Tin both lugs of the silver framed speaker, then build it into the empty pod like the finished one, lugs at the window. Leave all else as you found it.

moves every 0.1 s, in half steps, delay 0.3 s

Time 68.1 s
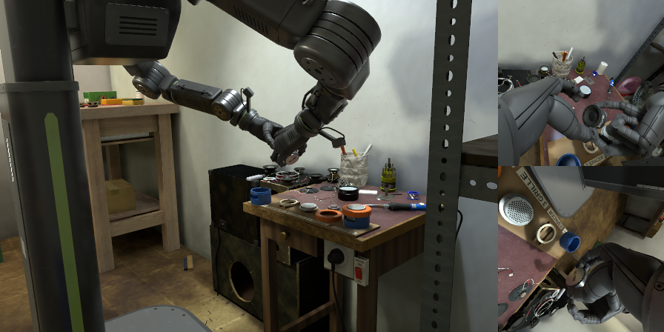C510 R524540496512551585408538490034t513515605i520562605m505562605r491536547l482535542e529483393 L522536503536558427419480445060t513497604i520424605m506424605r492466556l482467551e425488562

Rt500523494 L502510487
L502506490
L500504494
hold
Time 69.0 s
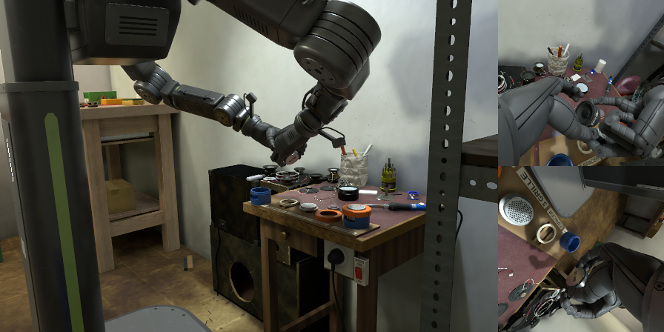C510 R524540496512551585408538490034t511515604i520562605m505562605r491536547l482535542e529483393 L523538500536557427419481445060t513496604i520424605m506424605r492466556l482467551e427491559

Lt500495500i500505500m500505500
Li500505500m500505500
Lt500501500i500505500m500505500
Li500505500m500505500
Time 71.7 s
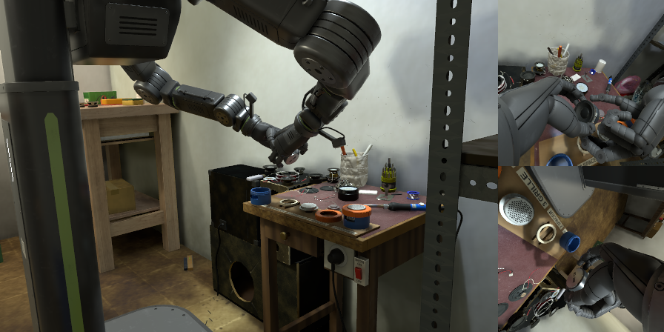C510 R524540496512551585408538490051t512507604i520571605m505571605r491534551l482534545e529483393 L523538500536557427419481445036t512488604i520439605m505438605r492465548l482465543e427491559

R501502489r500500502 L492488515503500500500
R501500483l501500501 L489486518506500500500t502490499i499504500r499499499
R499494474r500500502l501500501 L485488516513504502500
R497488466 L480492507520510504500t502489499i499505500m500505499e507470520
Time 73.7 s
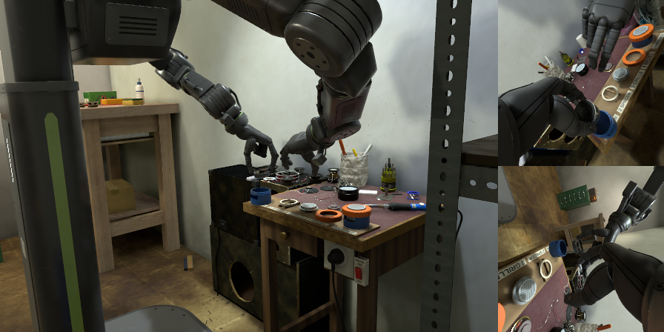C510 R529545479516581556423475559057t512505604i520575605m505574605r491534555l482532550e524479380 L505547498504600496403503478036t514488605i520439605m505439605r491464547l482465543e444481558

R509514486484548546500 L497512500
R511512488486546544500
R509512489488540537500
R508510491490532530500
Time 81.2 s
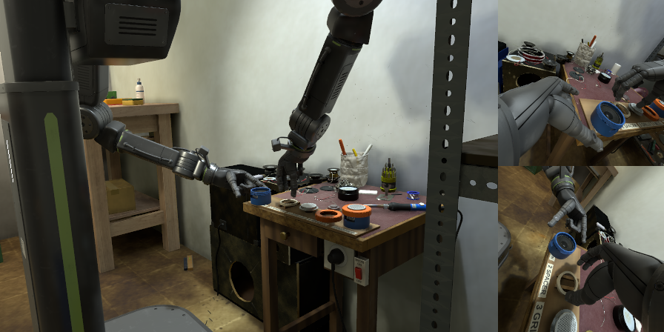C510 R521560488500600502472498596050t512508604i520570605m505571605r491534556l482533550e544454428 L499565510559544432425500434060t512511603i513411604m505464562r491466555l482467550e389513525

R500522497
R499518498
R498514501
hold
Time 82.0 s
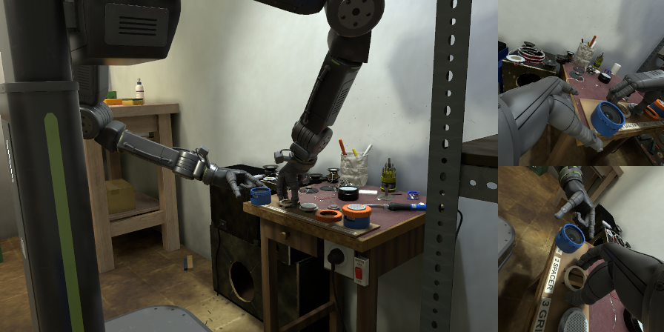C510 R522566488499600501469498595050t512508604i520570605m505571605r491534556l482533550e542462425 L499565510559544432425500434060t512511603i513411604m505464562r491466555l482467550e389513525

Ri500495500
Rt500505500i500495500m500495500
Rt500499500i499500500m500495500
Rt500503500i500499500m500499500
Rt501508499i500497499m500499499r500500498l500500498
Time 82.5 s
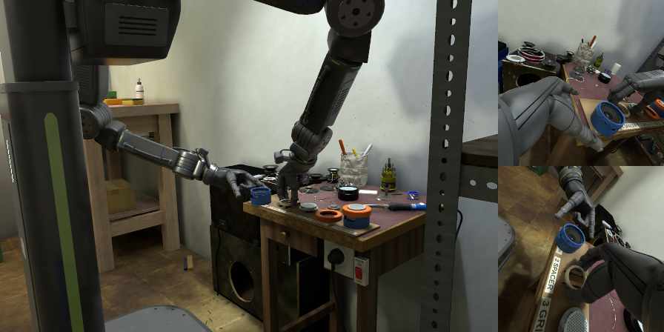C510 R522566488499600501469498595042t513512604i520567605m505567605r491534556l482533550e542462425 L499565510559544432425500434060t512511603i513411604m505464562r491466555l482467550e389513525

Rt501513498i500495499m500497499
Rt501511499r500500497
Ri499494500m500495499l501500498
Rt500510499r500500498
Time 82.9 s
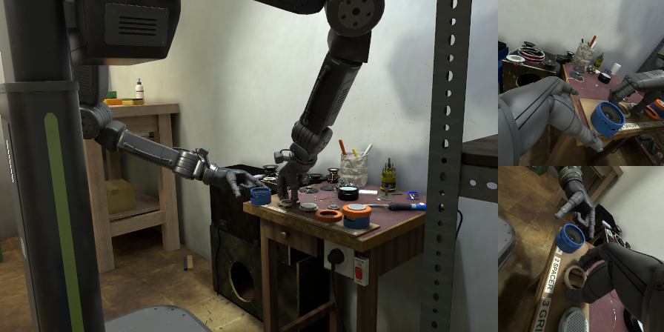C510 R522566488499600501469498595041t513512604i520566605m505566605r491534555l482533550e543462425 L499565510559544432425500434060t512511603i513411604m505464562r491466555l482467550e389513525

Rr500500498l501500498
Rr500500498l500500498
hold
Rr500500498l500500498
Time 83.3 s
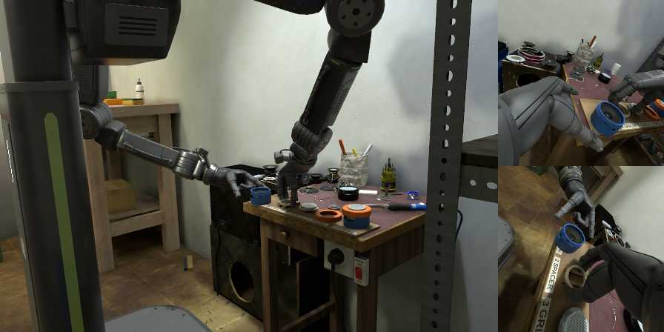C510 R522566488499600501469498595039t513514604i520566605m505565605r492534552l483533547e543462425 L499565510559544432425500434060t512511603i513411604m505464562r491466555l482467550e389513525

R499494498
R497486500
R491474505500506500500r500501498l500501499
R481464512500512500500e505456536
R466458522499522498500e503454543
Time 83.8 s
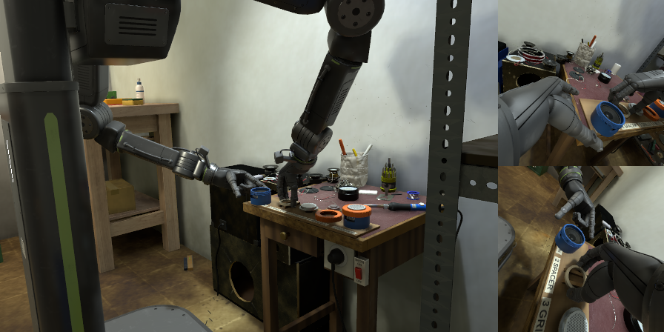C510 R522566488499600501469498595039t513514604i520566605m505565605r492533549l482533545e543462425 L499565510559544432425500434060t512511603i513411604m505464562r491466555l482467550e389513525

R451460529497528500500e497470548
R438470536496530498500e493486549
R434482537496528498500r500501499l500501499e488504547
R437492534497520500500e488520535
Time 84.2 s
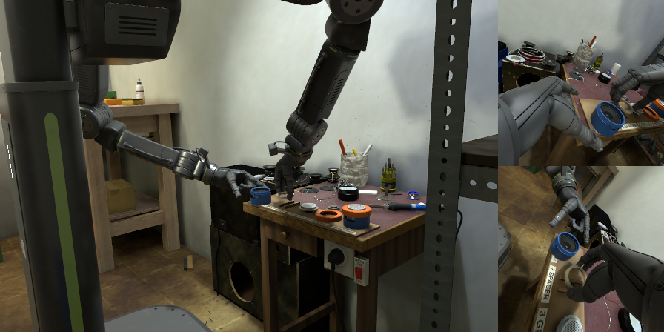C510 R519561490499600502475498597039t513514604i520566605m505565605r492534548l482534544e543455430 L499565510559544432425500434060t512511603i513411604m505464562r491466555l482467550e389513525

R449498526498514501500e489526523
R469500516500508500500e492520512
hold
hold
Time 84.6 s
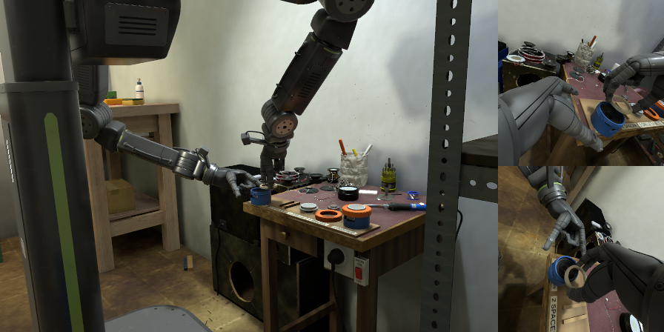C510 R508557496500600500491500600039t512514604i520566605m505565605r492535547l482535543e542455438 L499565510559544432425500434060t512511603i513411604m505464562r491466555l482467550e389513525

R497498500
hold
hold
R500500500501500502500
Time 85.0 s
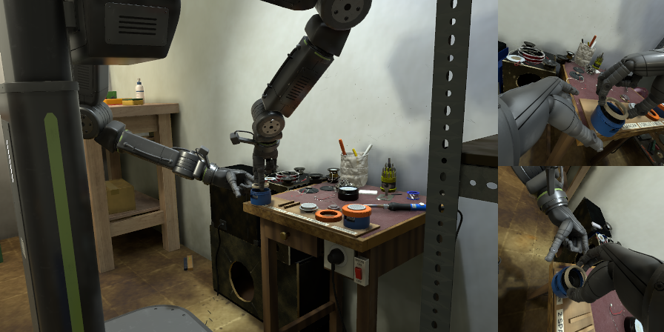C510 R504557498500600500495500600039t512514604i520566605m505565605r492535547l482535543e541457439 L499565510559544432425500434060t512511603i513411604m505464562r491466555l482467550e389513525

R502502499501500504500e502510485
R500504497501500504500e503516479
R502506496501500504500e503518476
R500506497501500504500e501518477
R502504499e500516482
R499504498e500514484
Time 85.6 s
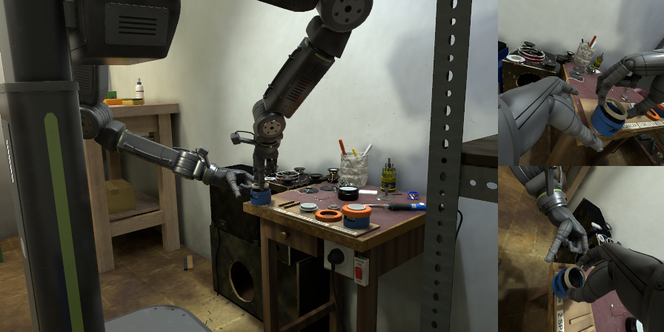C510 R505557498498600500495500600039t512514604i520566605m505565605r492535547l482535543e541458438 L499565510559544432425500434060t512511603i513411604m505464562r491466555l482467550e389513525

hold
R499502498
hold
hold
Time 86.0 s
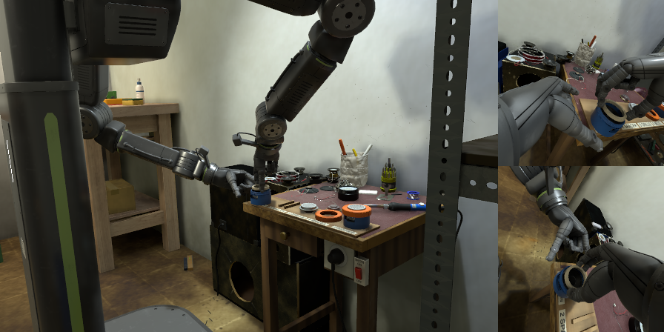C510 R505558498496600500495499600039t512514604i520566605m505565605r492535547l482535543e541461434 L499565510559544432425500434060t512511603i513411604m505464562r491466555l482467550e389513525

R499500498
Re499510490
R499498498
Rt501508499i500495500m500497500r500501500
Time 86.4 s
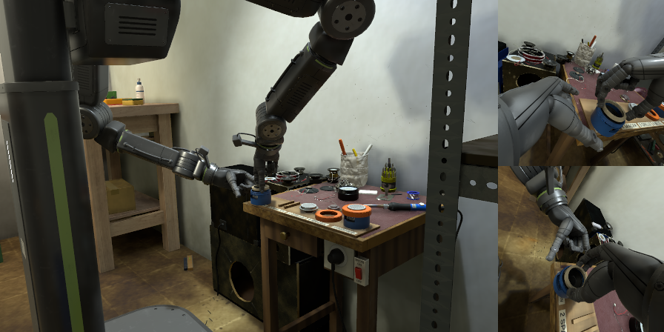C510 R505559498496600501495499600039t512514604i520566605m505565605r492535547l482535543e541462434 L499565510559544432425500434060t512511603i513411604m505464562r491466555l482467550e389513525

Rt500503500i500498500m500499500
Rt500499500i500501500m500501500r500499500
Rt500499500i500501500m500501500r500499500
Rt500499500i500502500m500502500
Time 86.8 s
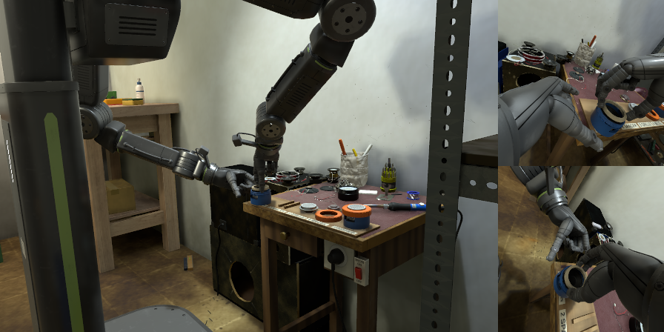C510 R505558498496600501495499600039t513513604i520566606m505566605r492536547l482535543e541463432 L499565510559544432425500434060t512511603i513411604m505464562r491466555l482467550e389513525

hold
hold
R500494500t500499500m500499500r500500501l500500501e501502492
R502490499r500499503l501497503e502502485
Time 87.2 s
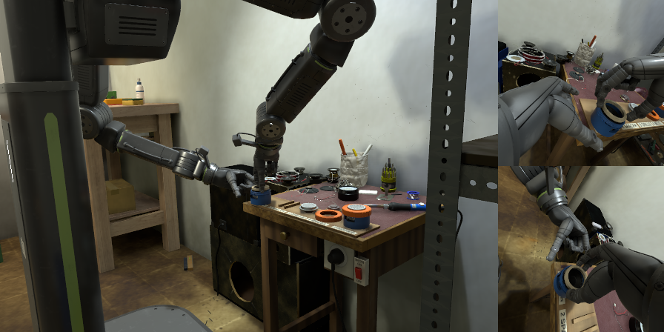C510 R505558498496600500495499600043t512512605i520568606m505567605r492535547l482535543e541463432 L499565510559544432425500434060t512511603i513411604m505464562r491466555l482467550e389513525

R506484492500504500500m501500500r500499506l500499503
R515484484500508500500t500497500i500502500m500503500l501498503
R533484471500516497500i500503500l500500504e506502444
R551490458500522497500m500503500r500500502e505506424
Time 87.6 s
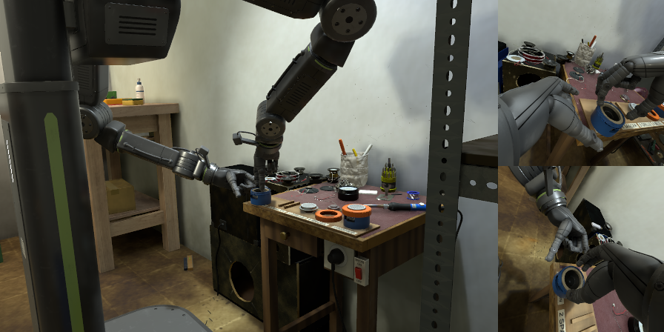C510 R505557498496600500495499600044t512511605i520568606m505567605r492534549l482533545e541463431 L499565510559544432425500434060t512511603i513411604m505464562r491466555l482467550e389513525

R569498442499528496500
R579504433499530496500r500500502l500500501
R585510428497530497500
R585514428499526498500
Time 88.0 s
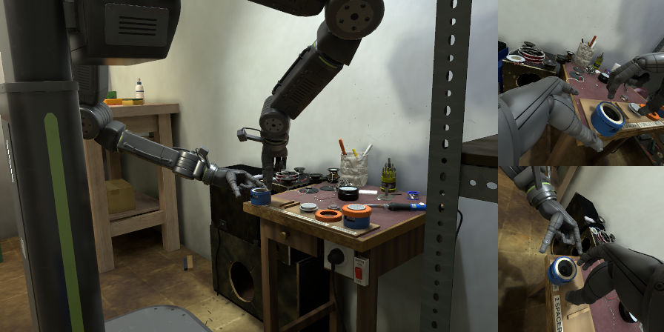C510 R511555493497600501505499600049t512508605i520571606m505570605r492534554l482533549e542463423 L499565510559544432425500434060t512511603i513411604m505464562r491466555l482467550e389513525

R575514437499522498500
R560512450500516497500
R536506468500510497500
R517502485
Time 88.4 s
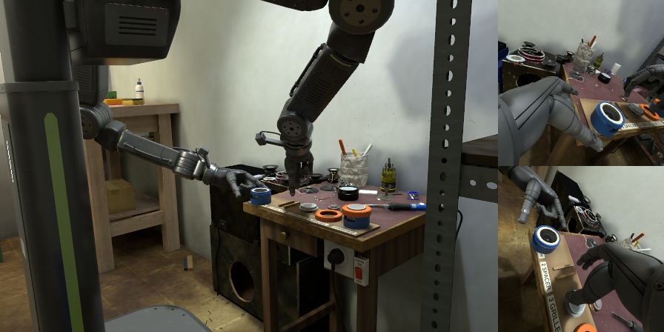C510 R526557481499600500521500598050t512508605i520571606m505571605r492534555l482533549e542463408 L499565510559544432425500434060t512511603i513411604m505464562r491466555l482467550e389513525

R505500496499502498500e502494506
hold
hold
R497498500
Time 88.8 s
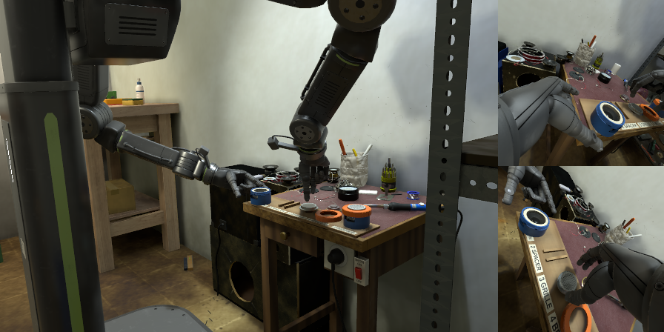C510 R532558476500600500527500596050t512508605i520571606m505571605r492534555l482533549e541463401 L499565510559544432425500434060t512511603i513411604m505464562r491466555l482467550e389513525

R497500500
R497506500
R497512500
R497520500
R498524501
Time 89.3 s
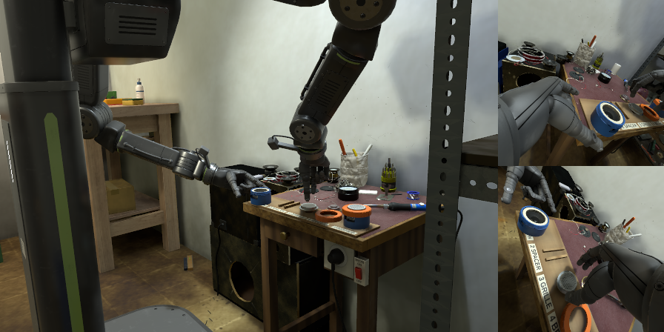C510 R532558476500600500527500596050t512508605i520571606m505571605r492534555l482533549e541462402 L499565510559544432425500434060t512511603i513411604m505464562r491466555l482467550e389513525

R497524500
R500522500
R499516498
R500512500
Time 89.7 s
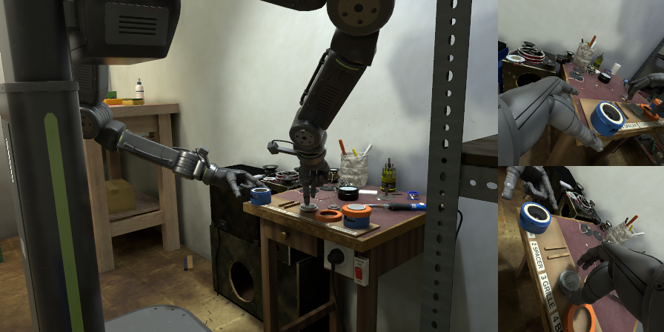C510 R532562476500600500527500596050t512508605i520571606m505571605r492534555l482533549e540464402 L499565510559544432425500434060t512511603i513411604m505464562r491466555l482467550e389513525

hold
hold
hold
Rt500502500i500498500m500497501
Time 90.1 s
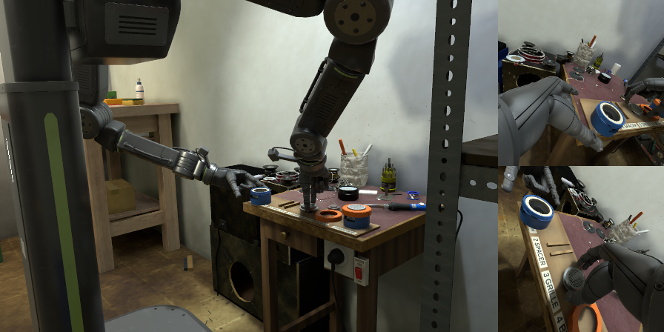C510 R532565476500600500527500596050t512508605i520571606m505571605r492534555l482533549e540467403 L499565510559544432425500434060t512511603i513411604m505464562r491466555l482467550e389513525

Rt500505500i500496500m500495500
Ri500496500m500495500
Rt500504500i500495500m500495500
Rt500504500i500495500m500495500
Rt500504500i500494500m500495500
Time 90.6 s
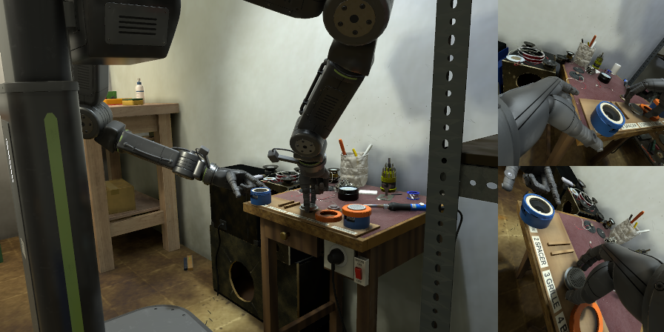C510 R532565476500600500527500596044t512511605i520568606m505567605r492534555l482533549e539468403 L499565510559544432425500434060t512511603i513411604m505464562r491466555l482467550e389513525

Rt500499500i500494500m500501500
Rt500503499i500498499m500499499
Rt501508499i499497499m500497499r500500498l501500499
Rl501500498
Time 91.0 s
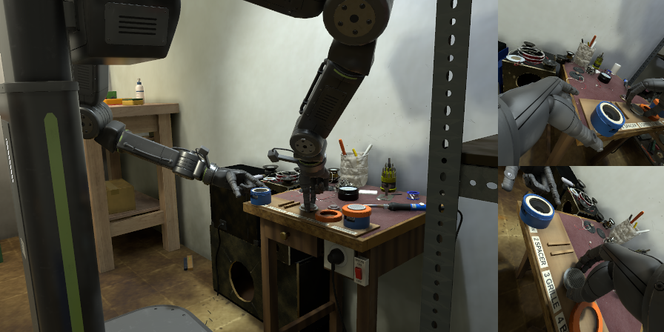C510 R532565476500600500527500596037t512513605i520563606m505563606r492534555l482533549e539467403 L499565510559544432425500434060t512511603i513411604m505464562r491466555l482467550e389513525

Rt501508499i499496499m500496499r500500497
Rl500500498
Rm500496499r500500498l500500498
Ri500497500r500500498
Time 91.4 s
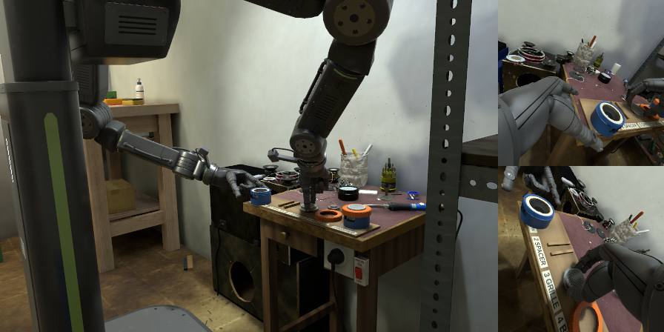C510 R532565476500600500527500596034t513515604i520561605m505562605r492534553l483533548e539467403 L499565510559544432425500434060t512511603i513411604m505464562r491466555l482467550e389513525

hold
Rt500507499r500501498l500501498
hold
R499496498
R497492500
R494484502500498500500m500495499r499501499
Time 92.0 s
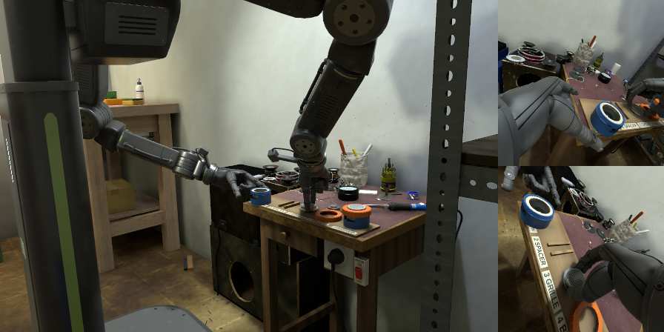C510 R532565476500600500527500596033t513515604i520561605m505562605r492534549l482534545e539467403 L499565510559544432425500434060t512511603i513411604m505464562r491466555l482467550e389513525

R487476509500496500500
R473472521500490500500
R457470535500484500500
R437470550500476500500e513484555
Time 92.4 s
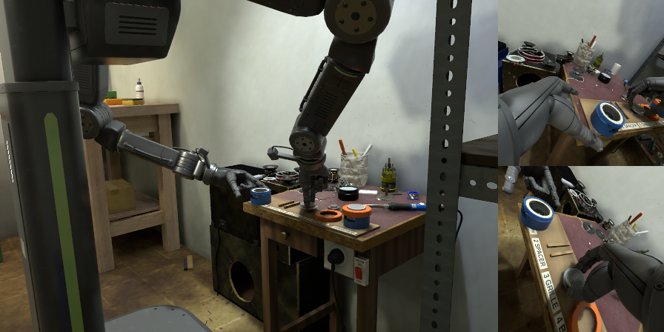C510 R532564476500600500527500596033t512515604i520561605m505562605r492535549l482534544e540467403 L499565510559544432425500434060t512511603i513411604m505464562r491466555l482467550e389513525

R424470562500472500500e512488572
R419474566500472500500e509492580
R421480561500474500500e505494581
R428488558500476500500e499500575
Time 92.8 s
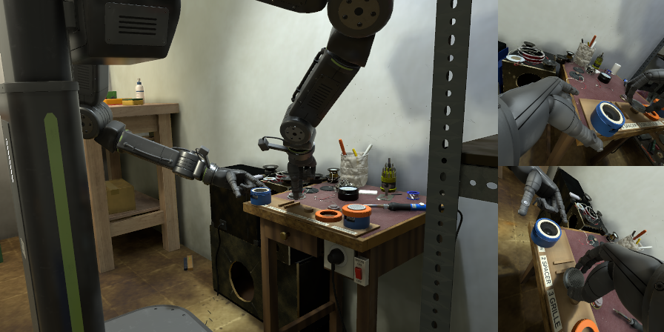C510 R524559482500600500517500599033t512515604i520561605m505562605r491535549l482534544e541464407 L499565510559544432425500434060t512511603i513411604m505464562r491466555l482467550e389513525

R434496550500480500500e494506569
R448500541500484500500
R460502530501488502500
R476502518501492502500
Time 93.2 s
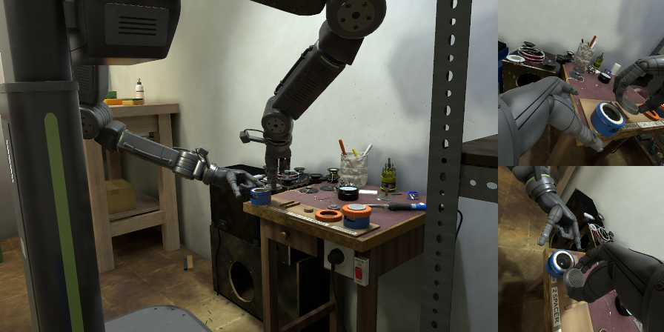C510 R511556493500600499502501600033t512515604i520561605m505562605r491535549l482534544e543463421 L499565510559544432425500434060t512511603i513411604m505464562r491466555l482467550e389513525

hold
hold
hold
R500500500
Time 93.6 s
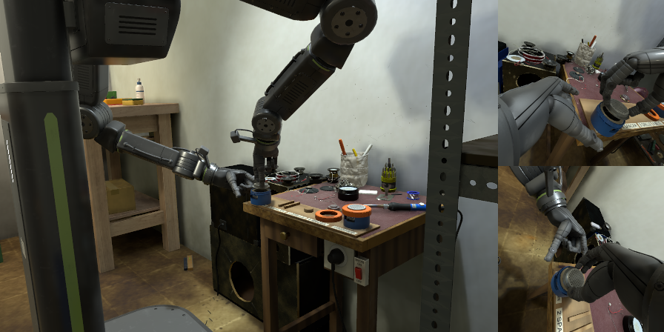C510 R505556498500600500495500600033t512515604i520561605m505562605r491535549l482534544e541464429 L499565510559544432425500434060t512511603i513411604m505464562r491466555l482467550e389513525

R500502500
R500506500
R500508500500500503500
R500508500
R500506500
R500504500
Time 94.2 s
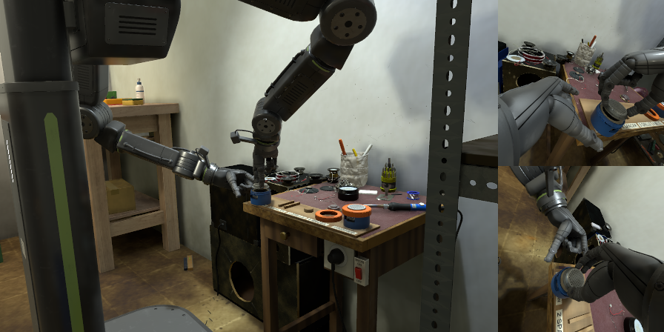C510 R505557499500600500494500600033t512515604i520561605m505562605r491535549l482534544e541465429 L499565510559544432425500434060t512511603i513411604m505464562r491466555l482467550e389513525

R498502501
hold
hold
R499500498
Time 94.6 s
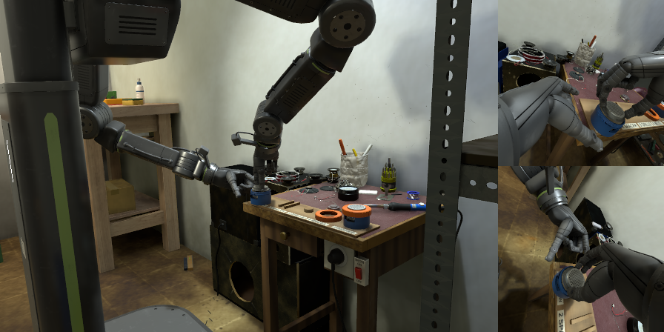C510 R505558499498600500494500600033t512515604i520561605m505562605r491535549l482534544e541466429 L499565510559544432425500434060t512511603i513411604m505464562r491466555l482467550e389513525

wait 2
Rt502507499
R500498497
hold
R500496497t500505499m500496499
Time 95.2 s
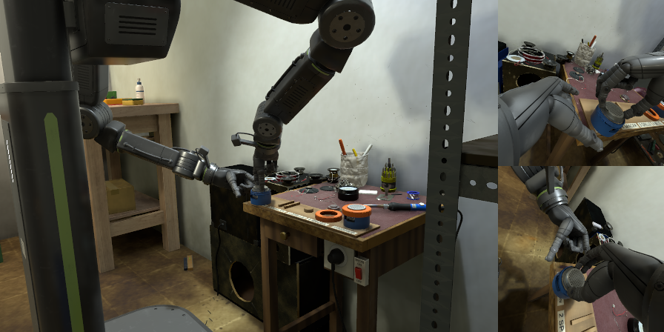C510 R505558499498600500494500600033t512515604i520561605m505562605r491535549l482534544e541466429 L499565510559544432425500434060t512511603i513411604m505464562r491466555l482467550e389513525

Rt500502500i500499500m500499500
R500498500t499500500i500501500m500501500
Rt500499500i500502500m500502500
Rt500498500i500502500m500503500
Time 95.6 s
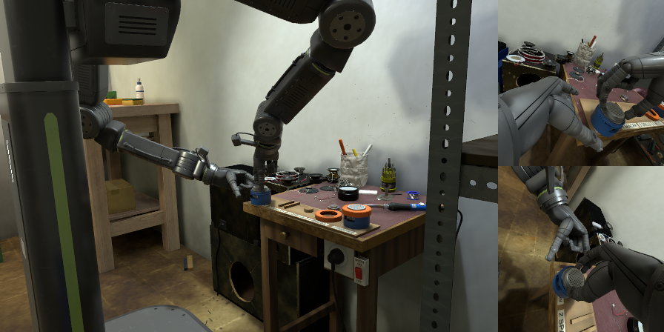C510 R505558499498600500494500600033t514515604i520561605m505562605r491535549l482534544e541466429 L499565510559544432425500434060t512511603i513411604m505464562r491466555l482467550e389513525

Rt500497500i500502500m500503500
Rt500497500i500505500m500504500r500500502l500500501
Rr500498503
Rr500498503l501498503
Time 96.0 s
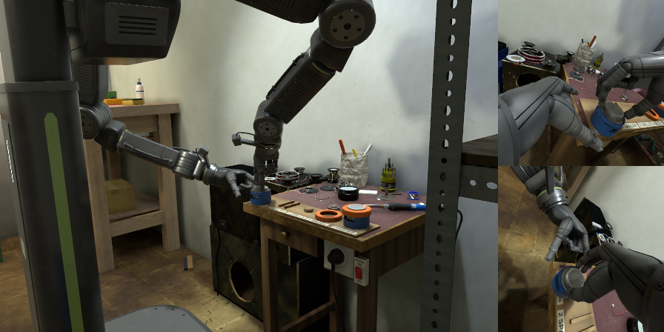C510 R505558499498600500494500600036t513514604i520563605m505563605r491535549l482534544e541466429 L499565510559544432425500434060t512511603i513411604m505464562r491466555l482467550e389513525

Rr500498503l501498503
R499498498r500500502
R499494498r500500502
R500488497t499500500l500500501
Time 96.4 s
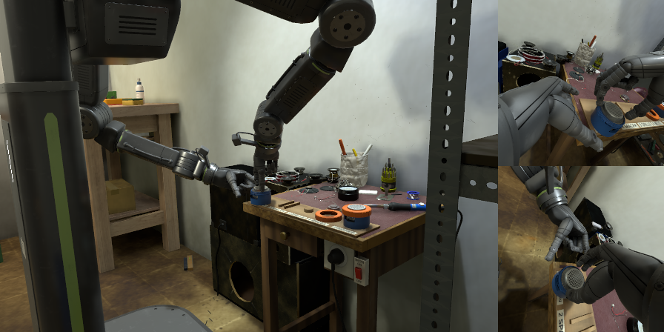C510 R505558499498600500494500600043t513511604i520567605m505567605r491534551l482534546e541466429 L499565510559544432425500434060t512511603i513411604m505464562r491466555l482467550e389513525

R509484489500506500500r500500502l500500501
R518484479500512500500t500497500i500503500m500503500l500500501
R537486460500518500500t500492500i500508500m500509500
R556492443499524498500t500487500i500513500m500513500r500501501l500500501e509488428
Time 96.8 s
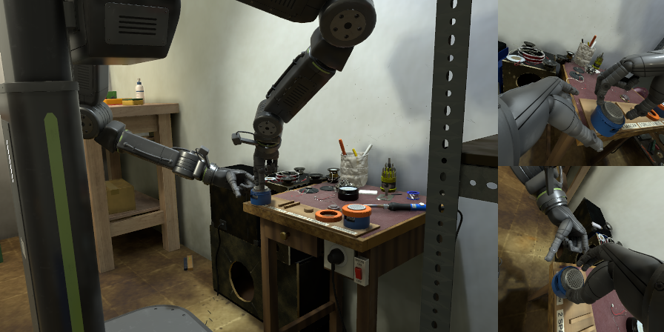C510 R505557499498600500494500600044t513511604i520568605m505567605r492533554l482532548e541465429 L499565510559544432425500434060t512511603i513411604m505464562r491466555l482467550e389513525

R573498425500526497500t500489500m500511500e504490411
R582506415500526497500l500501501e496498395
R587510408500524500500
R590514405500520500500
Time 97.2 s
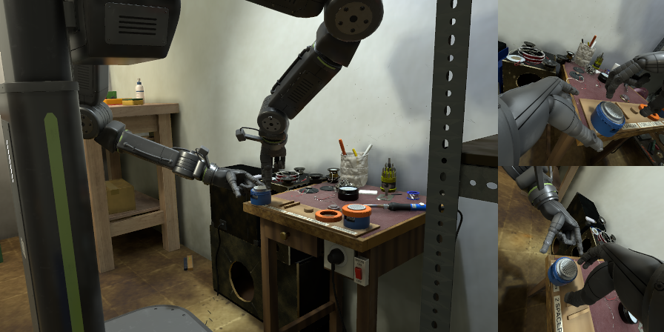C510 R510555493498600500504500600059t513504604i520576606m506576605r492533555l482532549e542463421 L499565510559544432425500434060t512511603i513411604m505464562r491466555l482467550e389513525

R591514407499516498500
R587516411499514498500
R574512424499514498500
R559510440499512498500
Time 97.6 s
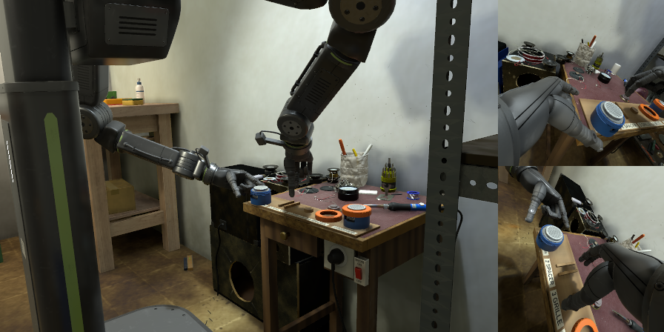C510 R525556478499600500518500598072t513497604i520581605m506582605r492534556l482533550e541462403 L499565510559544432425500434060t512511603i513411604m505464562r491466555l482467550e389513525

R536506463
hold
R503500495
hold
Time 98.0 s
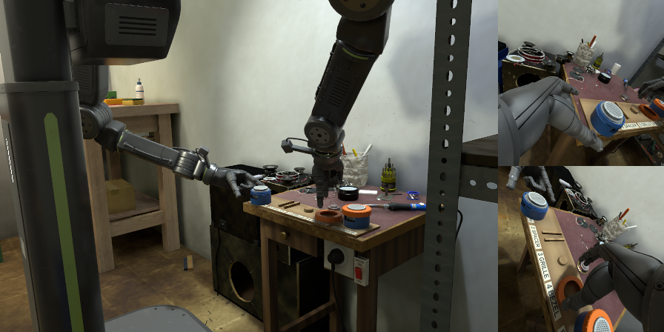C510 R540559463499600500527500596072t513497604i520581605m506582605r492534556l482533550e538460390 L499565510559544432425500434060t512511603i513411604m505464562r491466555l482467550e389513525

hold
R497504500
R497512500
R497520500
R498524501
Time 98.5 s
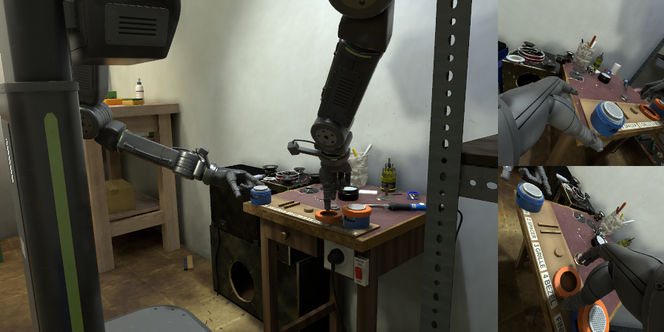C510 R541559462500600499527501596072t513497604i520581605m506582605r492534556l482533550e538460389 L499565510559544432425500434060t512511603i513411604m505464562r491466555l482467550e389513525

R498524501
R498522501
R500518500
R499512498
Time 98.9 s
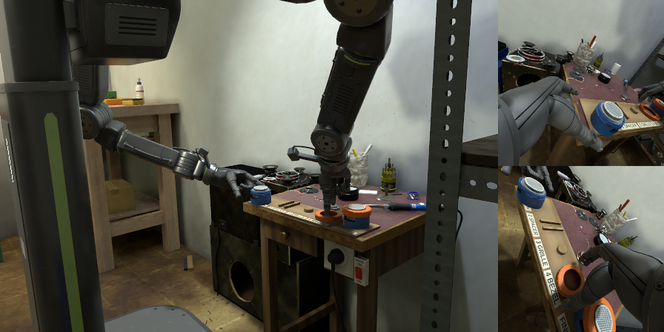C510 R541563462500600499527501596072t513497604i520581605m506582605r492534556l482533550e537463390 L499565510559544432425500434060t512511603i513411604m505464562r491466555l482467550e389513525

R500506500
hold
R497500500
Rt500503500i500497500m500497500
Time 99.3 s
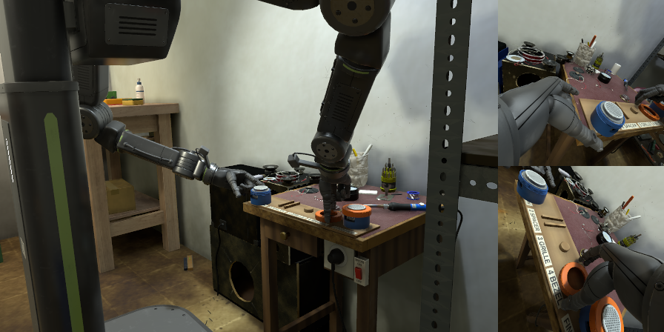C510 R541566462500600499527501596072t513497604i520581605m506582605r492534556l482533550e537465391 L499565510559544432425500434060t512511603i513411604m505464562r491466555l482467550e389513525

Rt500506500i500495500m500495500
Rm500495500
Rt500505500i500495500m500495500
Rt500505500i500495500m500495500
